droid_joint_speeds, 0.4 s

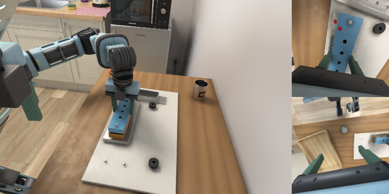R joints 169 35 -83 95 -48 115 -107, 399 -167 319, 0 0 -100, 0 100 0, 110. L joints 136 44 -86 106 100 -98 -35, 506 202 66, 0 0 -100, 99 -15 0, 52. Torso joints 260. Base. Camera 568 -329 529, 3 80 -60, 100 0 5

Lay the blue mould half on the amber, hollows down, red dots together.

[0.00, 0.00, 0.00, 0.00, 0.00, 0.00, 0.00, 0.00, -0.03, 0.01, -0.01, 0.01, -0.03, 0.02, 0.00, 0.61, 0.000, 0.000, 0.000, 0.000]
